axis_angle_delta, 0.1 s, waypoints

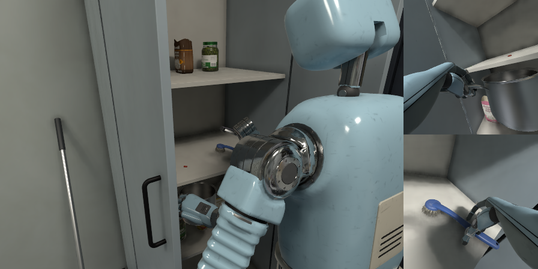R 605 -177 908, 22 14 -97, 54 -84 0, 25, tips 16 51 128, 25 119 127, 5 67 96, -11 120 122, -27 130 106. L 424 189 832, 55 -6 -83, -70 -58 -42, 0, tips 17 -85 123, 24 -97 126, 6 -93 126, -11 -94 122, -27 -113 107. Camera -234 456 1373, 84 -42 -34, -45 -89 -2

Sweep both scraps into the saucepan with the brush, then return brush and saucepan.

right position: 0.0 0.0 -0.4; rotation: -0.06 0.61 0.79 0.7; gripper: 2.5; thumb: 0.0 0.0 0.0; index: 0.0 0.0 0.0; middle: 0.0 -0.1 -0.1; ring: 0.0 0.0 0.0; little: 0.0 0.0 0.0
left position: -0.1 -0.1 0.2; rotation: -0.71 -0.70 -0.03 0.6; gripper: 0.0; thumb: 0.1 -0.7 -0.3; index: -0.1 0.6 -0.2; middle: 0.0 0.2 0.0; ring: 0.0 -0.1 0.0; little: 0.0 0.0 0.0
